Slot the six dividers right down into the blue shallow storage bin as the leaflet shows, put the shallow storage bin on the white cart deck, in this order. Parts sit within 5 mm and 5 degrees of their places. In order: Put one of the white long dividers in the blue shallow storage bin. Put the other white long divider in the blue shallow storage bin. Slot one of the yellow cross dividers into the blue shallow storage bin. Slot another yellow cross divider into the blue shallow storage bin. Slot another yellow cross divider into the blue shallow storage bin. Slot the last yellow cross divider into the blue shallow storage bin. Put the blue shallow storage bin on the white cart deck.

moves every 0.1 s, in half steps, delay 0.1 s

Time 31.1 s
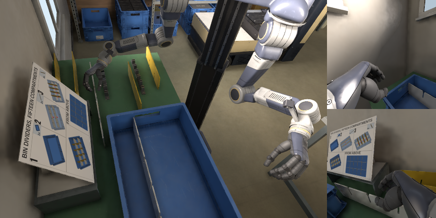C549 R429691440519568429409486462024t515527624i521567625m504566625r487567622l472570609e515646509 L599639319436569467498541591025t515473624i521433625m504433625r488433622l472430609e608656419

R501544502
R501534502
R501520502
hold
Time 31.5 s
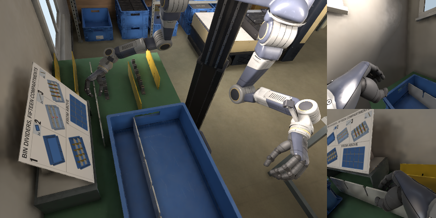C549 R429701440519568429409486462024t515527624i521567625m504566625r487567622l472570609e513648505 L599639319436569467498541591025t515473624i521433625m504433625r488433622l472430609e608656419

hold
hold
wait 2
R502496504
hold
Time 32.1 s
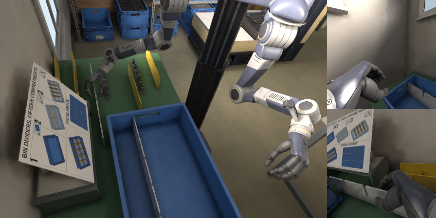C549 R429701440519568429409486462024t515527624i521567625m504566625r487567622l472570609e513648504 L599639319436569467498541591025t515473624i521433625m504433625r488433622l472430609e608656419

R501498502
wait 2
Rt500505500i500497500m500496500r500495500l500496500
Ri500496500r500494500l500495500
Rt500505500m500495500r500494500l500494500
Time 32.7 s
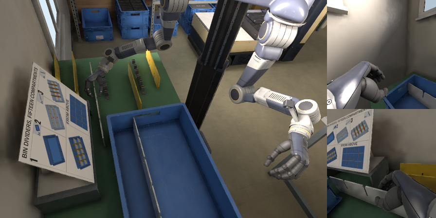C549 R429701441519568429409486462020t515530624i521565625m504564625r487564622l472567610e513648505 L599639319436569467498541591025t515473624i521433625m504433625r488433622l472430609e608656419

Rt500505500i500496500m500495500r500494500l500494500
Rt500504500i500496500m500495500r500494500l500494500
Rt500504500i500496500m500495500r500494499l500494500
Rt500505500i500496500m500495500r500494499l500494500
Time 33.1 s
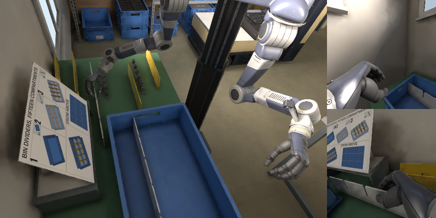C549 R429701441519568429409486462009t515535624i521560625m504558625r487556622l472560610e513648505 L599639319436569467498541591025t515473624i521433625m504433625r488433622l472430609e608656419

Rt500505500i500496500m500495500l501494500
Rt500505500i500496500m500495500
Rt500500499i500495500m500500499r501500500
Rt500505498i500499499m500499499l500498500
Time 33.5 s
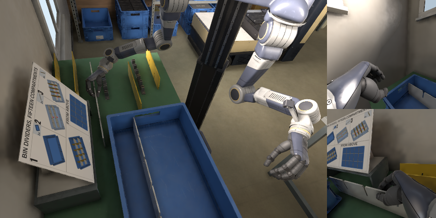C549 R429701441519568429408486462002t515538625i521556626m504554626r487552621l473553610e513648505 L599639319436569467498542591025t515473624i521433625m504433625r488433622l472430609e608656419

Rt500511496i500497498m500498498r500499500
Rt501517495i500495498m500496499
Ri500493497m500495498r500498499
Rr500497499
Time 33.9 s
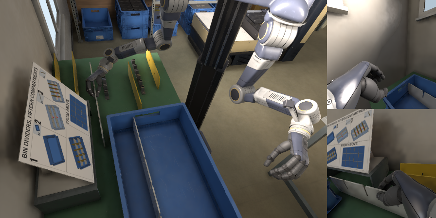C549 R429701441519568429409486462000t515540624i521557625m504555626r487553622l473552610e513648505 L599639319436569467498541591025t515473624i521433625m504433625r488433622l472430609e608656419

Rt501514495
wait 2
R501474502
R503448501
R503424501e506482534
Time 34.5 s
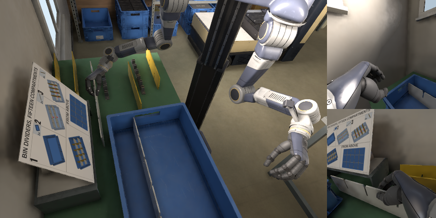C549 R428697441519568429409486462000t515540625i521557625m504554625r487552622l473551610e514648505 L599639319436570467498541591025t515473624i521433625m504433625r488433622l472430609e608656419

R503408501
R502402504
R503400501
R507400497
